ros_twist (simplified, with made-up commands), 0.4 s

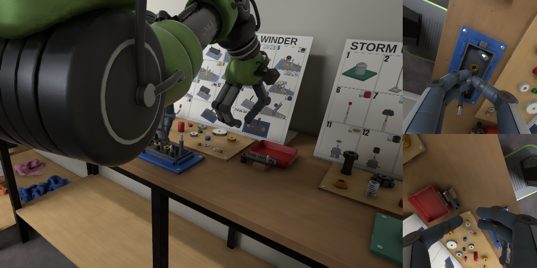R 452 -175 110, 0 0 -100, -92 39 0, 21, tips 0 -20 129, 12 18 130, -12 19 130. L 404 1 51, 0 0 -100, 96 26 0, 0, tips 0 9 145, 12 -8 147, -12 -5 145. Base. Camera -50 -405 302, 78 51 -37, 56 -83 5

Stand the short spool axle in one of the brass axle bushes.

right_twist: {linear: {x: 0.000, y: 0.000, z: 0.000}, angular: {x: 0.00, y: 0.00, z: 0.00}}
right_gripper: {position: 0.021}
right_thumb: {thumb_x: 0.000, thumb_y: 0.000, thumb_z: 0.000}
right_index: {index_x: 0.000, index_y: 0.000, index_z: 0.000}
right_middle: {middle_x: 0.000, middle_y: 0.000, middle_z: 0.000}
left_twist: {linear: {x: 0.002, y: 0.000, z: 0.041}, angular: {x: 0.00, y: 0.00, z: 0.00}}
left_gripper: {position: 0.000}
left_thumb: {thumb_x: 0.000, thumb_y: 0.000, thumb_z: 0.000}
left_index: {index_x: 0.000, index_y: 0.003, index_z: -0.001}
left_middle: {middle_x: 0.000, middle_y: 0.003, middle_z: 0.000}
cmd_vel: {linear: {x: 0.000, y: 0.000}, angular: {z: 0.000}}
